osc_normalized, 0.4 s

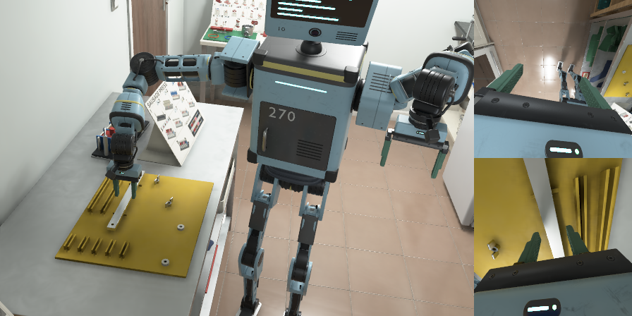R 342 -528 54, 1 -1 -100, 21 -98 1, 51. L 478 354 507, 0 0 -100, 0 -100 0, 110. Base. Camera 1564 244 1130, -81 -24 -54, -33 94 7

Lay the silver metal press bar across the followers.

[-0.082, -0.015, -0.158, 0.000, 0.000, 0.000, 0.08, 0.000, 0.000, 0.000, 0.000, 0.000, 0.000, -1.00, 0.000, 0.000, 0.000]
